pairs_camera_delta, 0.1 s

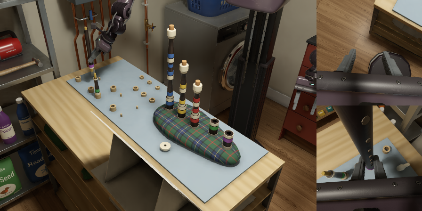R -330 -228 1529, -66 67 33, -21 -58 79, 17. L 576 14 1242, -16 93 32, -89 -28 37, 56. Base. Camera 903, 0 -80 -60

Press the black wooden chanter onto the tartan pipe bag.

R: position x=+48 y=+9 z=-25 rotation rx=+0.0 ry=-3.2 rz=-2.5 grip=-17 | L: position x=+0 y=+0 z=+0 rotation rx=+0.1 ry=+0.0 rz=+0.0 | base forward=+0 left=+0 turn_left=+0.0
